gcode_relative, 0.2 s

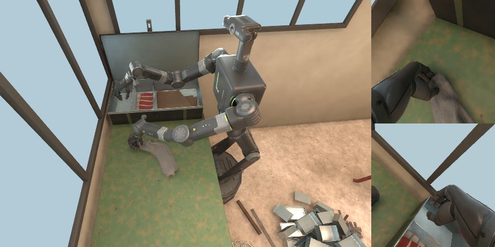R 630 -211 1064, 7 1 -100, 99 14 7, 17, tips 15 31 124, 21 63 125, 4 63 125, -13 63 122, -27 65 110. L 578 -11 819, -25 7 -97, -92 29 26, 11, tips 15 -33 125, 21 -66 125, 4 -52 126, -13 -56 121, -28 -57 110. Base. Camera 392 777 1933, -10 -63 -77, -99 16 0

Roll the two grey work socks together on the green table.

T1 G91 G1 X0.1 Y-0.4 Z-0.1 A0.0 B0.0 C0.0 S17.3
T2 G91 G1 X-0.7 Y-0.6 Z0.6 A-0.1 B0.7 C0.0 S0.0
T2 M100 (thumb) 0.6 -3.0 0.2
T2 M100 (index) 0.0 2.5 0.7
T2 M100 (middle) -0.1 3.0 0.7
T2 M100 (ring) 0.0 3.3 0.1
T2 M100 (little) -0.2 3.8 0.1
